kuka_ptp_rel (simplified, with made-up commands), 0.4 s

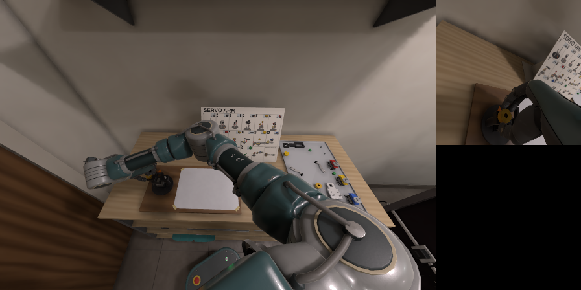R joints 73 0 -96 76 47 -106 133, 541 82 128, 1 0 -100, 57 -82 0, 27, tips 13 26 124, 24 67 126, 6 69 126, -10 43 56, -22 42 51. Torso joints 785. Base. Head -29 50. Camera 122 -38 702, 56 -31 -77, -49 -87 0

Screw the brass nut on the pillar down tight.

PTP_REL {A1 5.00, A2 11.78, A3 -7.37, A4 16.67, A5 -7.57, A6 24.08, A7 -27.76}
GRIP(30.0)
SET_thumb({thumb_x 1.0, thumb_y 0.0, thumb_z 0.0})
SET_middle({middle_x 0.0, middle_y -1.2, middle_z -0.5})
SET_ring({ring_x 0.3, ring_y -1.0, ring_z 5.7})
SET_little({little_x 0.1, little_y -1.7, little_z 4.8})
SET_torso({t1 0.9})
